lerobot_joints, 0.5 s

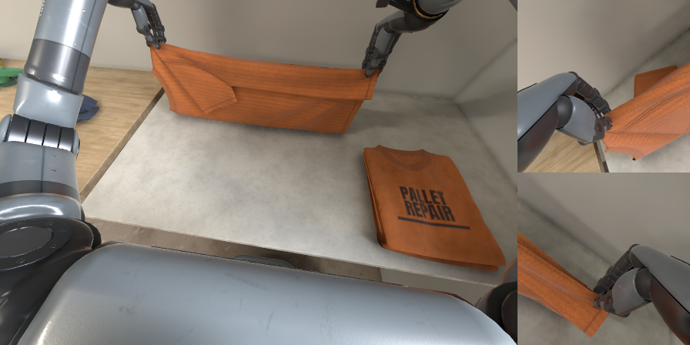R joints 71 70 -41 91 -109 84 -144, 623 -209 254, 0 1 -100, 100 -4 0, 1, tips 16 35 124, 24 51 125, 6 54 126, -13 48 121. L joints 51 60 -12 88 59 -90 16, 666 390 258, 1 0 -100, -100 6 -1, 0, tips 19 -44 120, 25 -60 125, 6 -58 125, -13 -51 121. Torso joints 549. Base. Head 8 58. Camera 119 10 489, 53 7 -85, 14 -99 0
{"right_j1.pos": 70.8, "right_j2.pos": 69.6, "right_j3.pos": -40.6, "right_j4.pos": 90.8, "right_j5.pos": -109.4, "right_j6.pos": 83.9, "right_j7.pos": -143.7, "right_grip.pos": 1, "right_thumb_x.pos": 15.7, "right_thumb_y.pos": 34.9, "right_thumb_z.pos": 124.4, "right_index_x.pos": 23.8, "right_index_y.pos": 50.8, "right_index_z.pos": 125.1, "right_middle_x.pos": 5.6, "right_middle_y.pos": 53.6, "right_middle_z.pos": 125.5, "right_ring_x.pos": -12.6, "right_ring_y.pos": 47.8, "right_ring_z.pos": 121.4, "left_j1.pos": 51.3, "left_j2.pos": 59.9, "left_j3.pos": -12.0, "left_j4.pos": 87.6, "left_j5.pos": 59.3, "left_j6.pos": -90.0, "left_j7.pos": 15.5, "left_grip.pos": 0, "left_thumb_x.pos": 18.9, "left_thumb_y.pos": -44.4, "left_thumb_z.pos": 120.1, "left_index_x.pos": 24.6, "left_index_y.pos": -59.9, "left_index_z.pos": 125.2, "left_middle_x.pos": 5.6, "left_middle_y.pos": -57.9, "left_middle_z.pos": 125.1, "left_ring_x.pos": -12.9, "left_ring_y.pos": -51.1, "left_ring_z.pos": 121.2, "t1.pos": 549.1, "forward.pos": 0.0, "left.pos": 0.0, "turn_left.pos": 0.0, "pan.pos": 7.9, "tilt.pos": 57.9}

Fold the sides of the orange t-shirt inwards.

{"right_j1.pos": 69.0, "right_j2.pos": 71.1, "right_j3.pos": -40.3, "right_j4.pos": 93.8, "right_j5.pos": -109.2, "right_j6.pos": 83.1, "right_j7.pos": -142.2, "right_grip.pos": 0, "right_thumb_x.pos": 23.3, "right_thumb_y.pos": 78.9, "right_thumb_z.pos": 100.7, "right_index_x.pos": 21.8, "right_index_y.pos": 26.0, "right_index_z.pos": 112.1, "right_middle_x.pos": 5.6, "right_middle_y.pos": 39.7, "right_middle_z.pos": 118.2, "right_ring_x.pos": -12.2, "right_ring_y.pos": 48.6, "right_ring_z.pos": 121.3, "left_j1.pos": 46.9, "left_j2.pos": 60.8, "left_j3.pos": -9.6, "left_j4.pos": 91.5, "left_j5.pos": 59.7, "left_j6.pos": -89.2, "left_j7.pos": 16.6, "left_grip.pos": 0, "left_thumb_x.pos": 21.9, "left_thumb_y.pos": -72.6, "left_thumb_z.pos": 104.0, "left_index_x.pos": 22.7, "left_index_y.pos": -34.1, "left_index_z.pos": 113.1, "left_middle_x.pos": 5.6, "left_middle_y.pos": -44.7, "left_middle_z.pos": 118.8, "left_ring_x.pos": -13.1, "left_ring_y.pos": -51.8, "left_ring_z.pos": 121.2, "t1.pos": 549.1, "forward.pos": 0.0, "left.pos": 0.0, "turn_left.pos": 0.0, "pan.pos": 7.8, "tilt.pos": 57.9}
